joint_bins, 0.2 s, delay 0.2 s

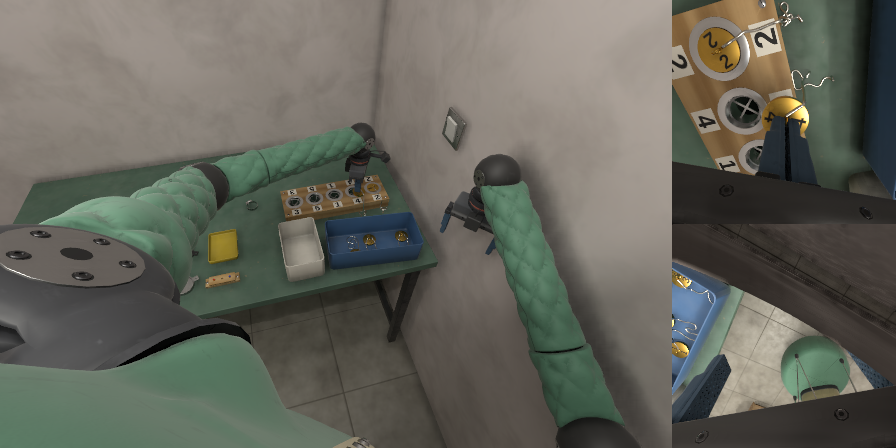R joints 35 5 -42 94 29 -116 49, 736 77 248, 0 0 -100, 0 -100 0, 110. L joints 44 43 -51 70 59 -82 -50, 861 478 110, 0 0 -100, -93 -38 0, 2. Torso joints 945. Camera 130 51 901, 53 38 -76, 58 -82 0

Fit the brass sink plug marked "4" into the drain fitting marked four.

128 128 128 128 128 128 128 255 132 124 128 115 128 130 119 0 128
